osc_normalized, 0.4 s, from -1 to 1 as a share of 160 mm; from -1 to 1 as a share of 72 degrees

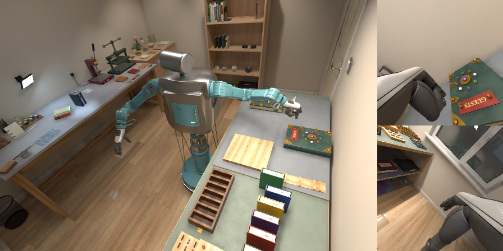R 464 -326 128, 0 0 -100, 100 0 0, 96, tips 15 -12 123, 21 106 124, 4 106 125. L -20 696 163, -5 23 -97, 21 -95 -24, 0, tips 20 -44 90, 16 -55 127, 6 -43 82. Base. Camera 1102 554 1014, -67 -38 -63, -37 92 -15

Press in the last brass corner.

[0.000, 0.000, 0.000, 0.000, 0.000, 0.000, -1.00, 0.000, 0.000, 0.000, 0.000, 0.000, 0.000, 0.000, 0.000, 0.000, 0.000, 0.000, 0.000, 0.000, 0.000, 0.000, -1.00, -0.025, 0.291, 0.101, 0.028, -0.183, -0.023, -0.007, -0.316, 0.176, 0.000, 0.000, 0.000]
